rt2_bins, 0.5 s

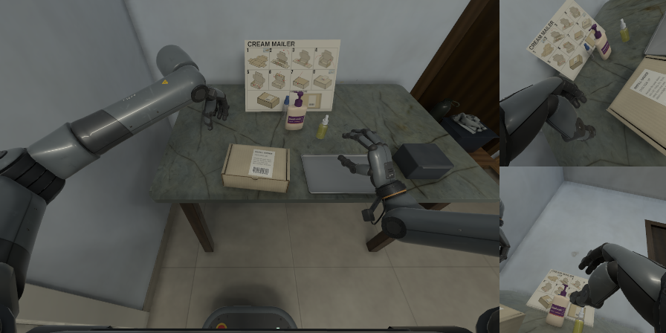R 530 -269 935, 83 46 -33, 40 -8 91, 49, tips 17 14 124, 27 80 125, 6 80 124, -16 80 121. L 662 110 927, -7 4 -100, -88 46 8, 50, tips 17 -13 124, 27 -80 125, 6 -80 125, -16 -80 121. Base. Head 0 50. Camera 127 0 1332, 64 0 -77, 0 -100 0

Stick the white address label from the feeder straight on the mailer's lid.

1 128 128 128 128 128 128 123 128 128 128 128 128 128 128 128 128 128 128 128 128 128 128 128 128 128 120 128 128 128 128 128 128 128 128 128 128 128 128 128 128 128 128 128
